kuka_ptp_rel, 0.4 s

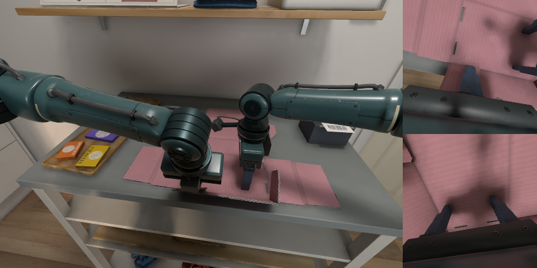R joints 99 20 -103 89 99 -80 -22, 478 -55 835, 0 -1 -100, 100 -1 0, 80. L joints 103 28 -101 124 75 -82 97, 402 63 865, 37 0 -93, -1 -100 -1, 0. Torso joints 272. Base. Head 8 36. Camera 114 12 1216, 80 11 -59, 14 -99 0

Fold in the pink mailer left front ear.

R: GRIP(79.8)
L: PTP_REL {A1 2.67, A2 2.63, A3 2.90, A4 -2.20, A5 4.60, A6 -1.02, A7 -6.53}
L: GRIP(40.0)
